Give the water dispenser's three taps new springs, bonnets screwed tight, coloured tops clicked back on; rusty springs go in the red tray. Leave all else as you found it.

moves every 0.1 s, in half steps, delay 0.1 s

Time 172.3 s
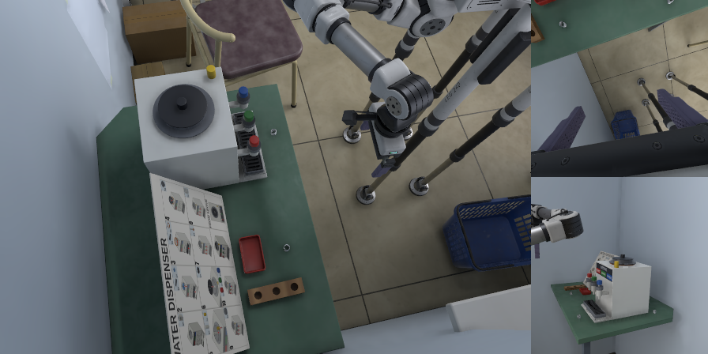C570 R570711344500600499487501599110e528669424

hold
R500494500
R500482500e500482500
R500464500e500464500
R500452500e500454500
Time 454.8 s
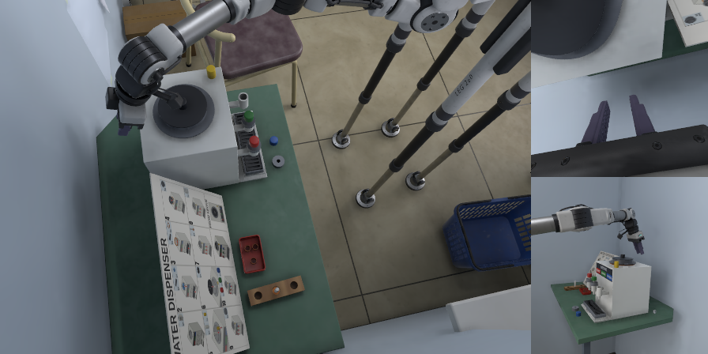C570 R427704354460591491520500402031e517663419

R525500545494524481500
R529500550494528479500
R529500550495528477500
R529500550493528477500
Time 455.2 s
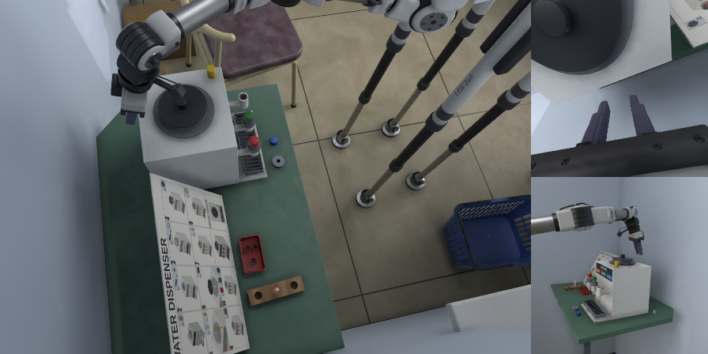C570 R432704363471596494501494400031e517662426

R529500550493528477500
R529500550493526477500
R529500546493526475500
R527500541495528475500
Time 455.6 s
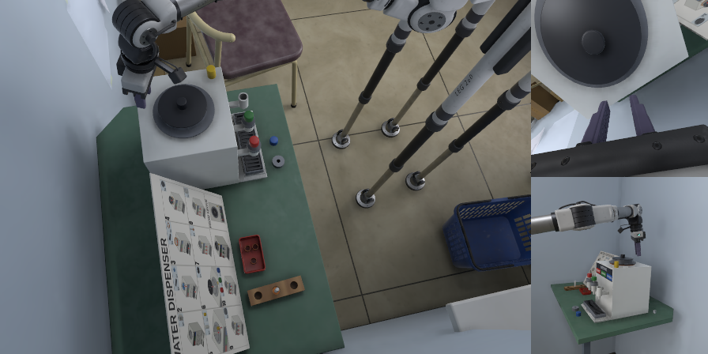C570 R437704372484598493483490402031e517662432

R526500539495528477500
R526498539495526477500
R525498543493526477500
R527498545492526479500
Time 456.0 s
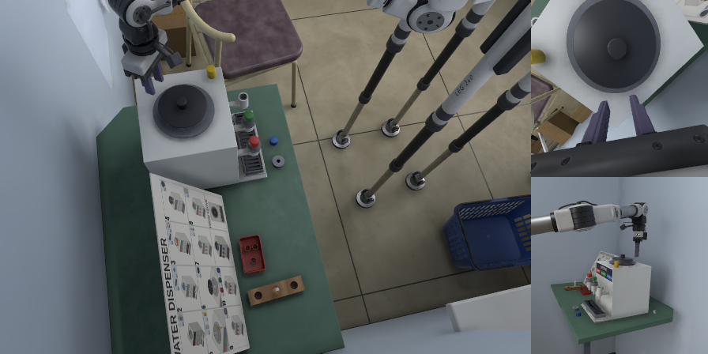C570 R444704382501599489459490409031e517663439

R530500552494526479500
R534498554495526477500
R532498554493526477500
R531498550493526477500
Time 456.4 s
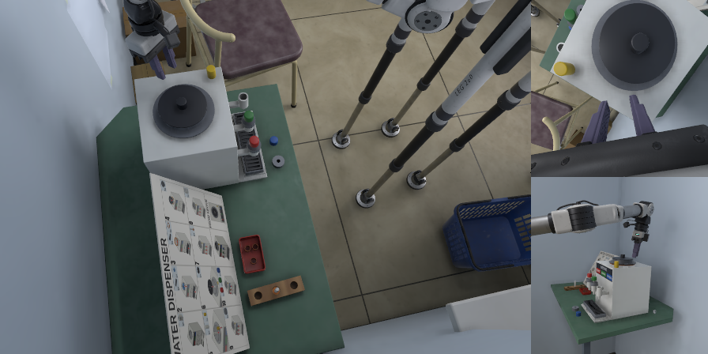C570 R449704391512598484443493418031e518664447

R525500543494524479500
R520498535496520483500
R512498519497510490500
hold
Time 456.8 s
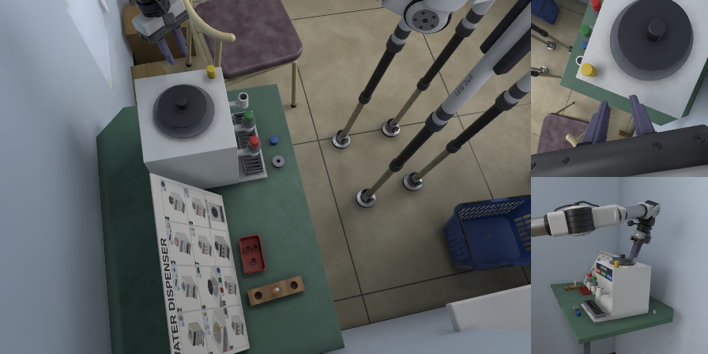C570 R455703401523594476428499430031e520666457

hold
hold
hold
B508500500
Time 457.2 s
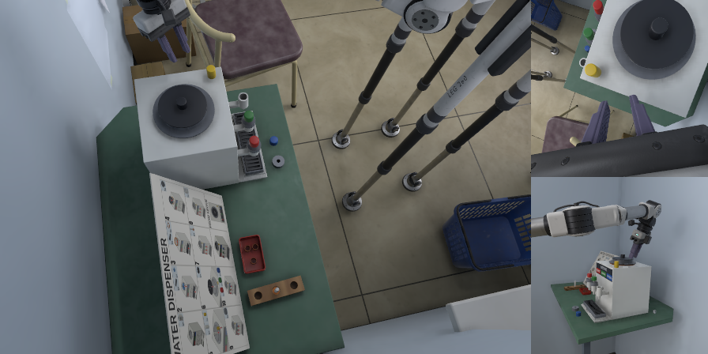C570 R455703401524594475429500430031e520667457

B522500500
B538499500
B550499500
B558499501
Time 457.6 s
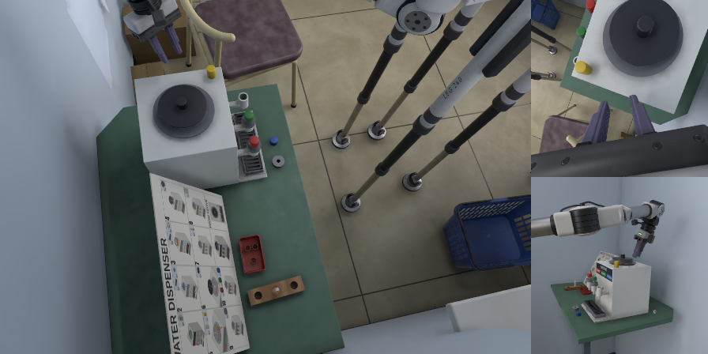C570 R448703399524594475429500430031e512666454

B559500501
B555499501
B545499500
R502498502 B533499500
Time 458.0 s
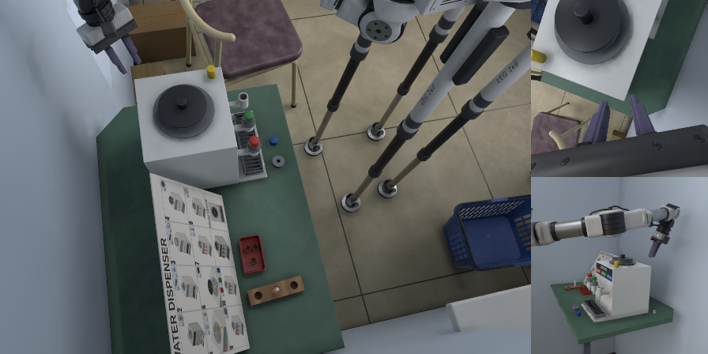C570 R424704391524594475429500430031e489667447

B517500500
hold
hold
hold
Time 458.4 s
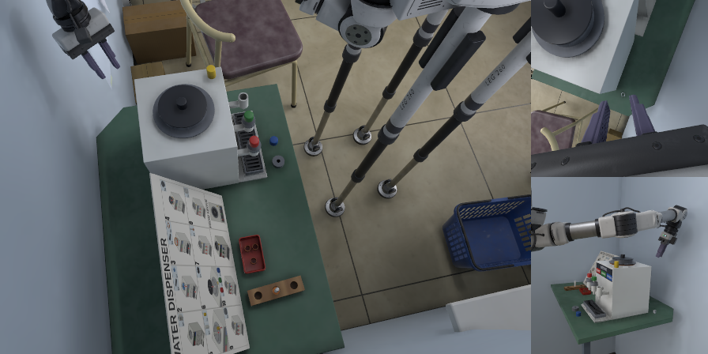C570 R415704389524594476429500430031e480667444

hold
hold
hold
hold
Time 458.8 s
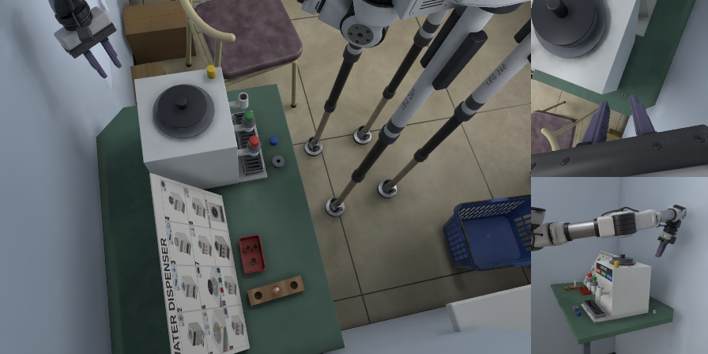C570 R416703389524594475429500430031e481667444

hold
R500504500
R500522500
R500546502
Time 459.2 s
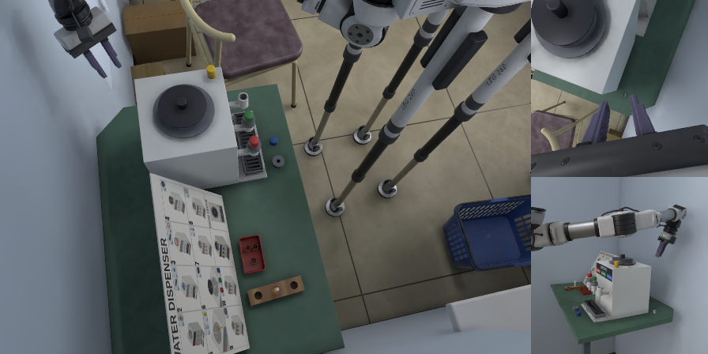C570 R416704389524594475429500430031e481667445

R498576502
R498594502
R500606502
R500610504
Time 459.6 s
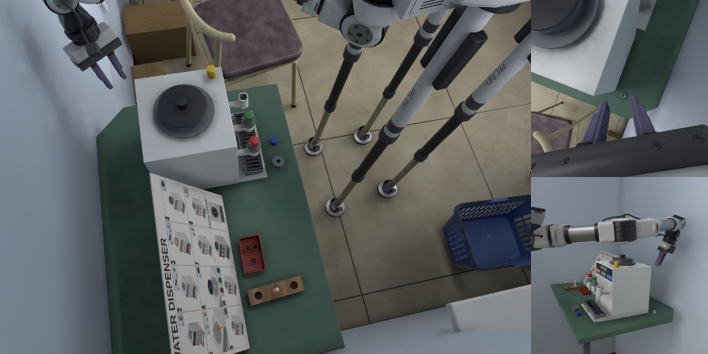C570 R415721389524594476429500430031e480677448

R500610504500502500500
R500610502
R500610502
R498610502
